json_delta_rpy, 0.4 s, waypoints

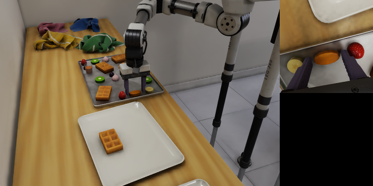R 664 71 27, 1 -1 -100, 99 12 0, 58. Base. Camera 799 929 583, -15 -82 -55, -98 19 -2

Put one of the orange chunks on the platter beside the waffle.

{"arm": {"position": {"x": -0.2, "y": -0.1, "z": -8.4}, "grip": 0.49}}
